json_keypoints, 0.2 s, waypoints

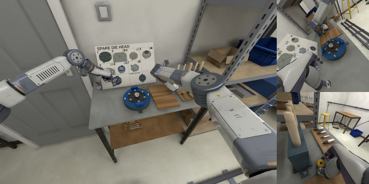R 720 -259 866, 39 -23 -89, -51 -86 0, 14, tips 15 25 124, 15 65 126, 7 43 67, -10 40 60, -21 40 54. L 610 183 979, 0 0 -100, -46 89 0, 42, tips 15 -8 124, 15 -85 125, 6 -44 74, -10 -41 66, -21 -39 60. Base. Head 0 43. Camera 133 0 1380, 73 0 -68, 0 -100 0
{"right": {"points": [673.8, -231.1, 973.3, 729.0, -244.2, 866.3, 711.6, -273.2, 866.2], "thumb": [15.0, 25.1, 124.2], "index": [14.9, 64.6, 125.6], "middle": [6.9, 43.4, 67.1], "ring": [-9.8, 39.9, 59.6], "little": [-21.0, 40.3, 53.9]}, "left": {"points": [610.2, 182.9, 1099.2, 596.0, 210.1, 979.2, 624.4, 155.4, 979.2], "thumb": [15.3, -8.0, 124.5], "index": [14.9, -85.3, 125.4], "middle": [6.4, -43.9, 73.9], "ring": [-9.8, -40.6, 66.3], "little": [-21.1, -38.7, 59.7]}, "base": [0.0, 0.0, 0.000], "head": [-0.001, 0.752]}

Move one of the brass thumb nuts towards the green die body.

{"right": {"points": [671.7, -227.1, 981.3, 723.5, -246.0, 874.3, 713.1, -263.4, 874.2], "thumb": [16.0, 40.0, 120.5], "index": [17.2, 50.6, 121.1], "middle": [6.9, 43.4, 64.1], "ring": [-9.8, 40.9, 56.6], "little": [-21.0, 40.3, 51.9]}, "left": {"points": [610.0, 183.1, 1099.2, 596.0, 210.2, 979.1, 624.4, 155.3, 979.3], "thumb": [15.2, -8.1, 124.5], "index": [15.0, -86.1, 125.4], "middle": [6.4, -43.9, 74.0], "little": [-20.8, -38.6, 59.8]}, "base": [0.1, -0.2, 0.000], "head": [-0.003, 0.751]}
